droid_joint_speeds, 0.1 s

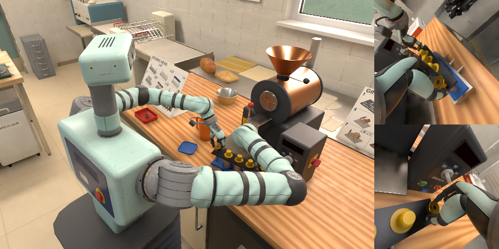R joints 64 55 -67 106 85 -121 150, 505 -250 127, 0 0 -100, 68 -73 0, 18, tips 10 18 104, 13 60 105, 6 37 54. L joints 73 32 -70 82 112 -62 -13, 477 -30 126, 0 0 -100, -6 100 0, 17, tips 13 -20 104, 13 -62 105, 6 -37 53. Torso joints 346. Base. Camera -247 -559 870, 58 58 -57, 70 -71 -1

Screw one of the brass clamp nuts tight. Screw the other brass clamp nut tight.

[0.00, 0.00, 0.00, 0.00, 0.00, 0.00, 0.00, 0.73, 0.000, 0.000, 0.000, 0.000, 0.000, 0.000, 0.000, 0.000, 0.000, 0.00, 0.00, 0.00, 0.00, 0.00, 0.00, 0.00, 0.75, 0.000, 0.000, 0.000, 0.000, 0.000, 0.000, 0.000, 0.000, 0.000, 0.000, 0.000, 0.000, 0.00]
